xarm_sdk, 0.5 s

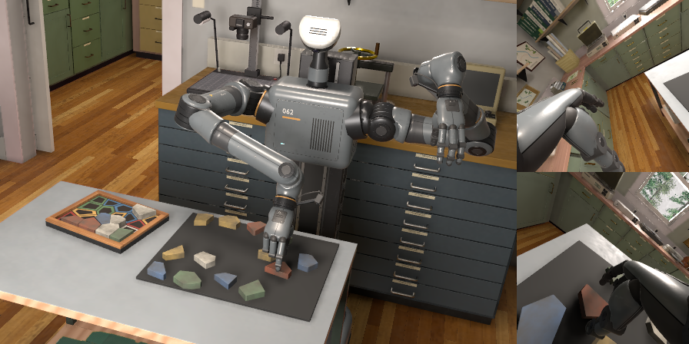R 524 40 52, 2 0 -100, 100 -3 2, 46, tips 17 4 124, 27 88 125, 6 44 75, -13 40 66. L 370 401 384, 0 0 -100, -96 -29 0, 96, tips 17 13 122, 29 -106 123, 6 -107 125, -18 -107 121. Base. Camera 1947 373 990, -87 -25 -42, -30 95 6
right.set_servo_cartesian([523.5, 39.8, 52.3, 178.8, 0.0, 88.0])
right.set_gripper_position(405)
right.move_thumb(16.9, 3.9, 123.8)
right.move_index(27.3, 88.3, 125.2)
right.move_middle(5.6, 44.0, 74.8)
right.move_ring(-13.1, 40.3, 66.4)
left.set_servo_cartesian([370.4, 401.4, 383.9, 180.0, -0.1, -73.1])
left.set_gripper_position(850)
left.move_thumb(16.9, 12.7, 122.0)
left.move_index(29.1, -106.0, 123.5)
left.move_middle(5.6, -106.9, 124.6)
left.move_ring(-18.0, -107.0, 121.0)
base.move(0.0, 0.0, 0.0)

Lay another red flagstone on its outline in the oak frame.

right.set_servo_cartesian([525.0, 37.3, 33.6, 178.8, 0.0, 87.9])
right.set_gripper_position(338)
right.move_thumb(17.0, 8.1, 123.8)
right.move_index(27.2, 83.0, 125.2)
right.move_middle(5.6, 44.1, 74.2)
right.move_ring(-13.2, 40.2, 66.3)
left.set_servo_cartesian([370.4, 401.1, 384.0, 180.0, 0.0, -73.1])
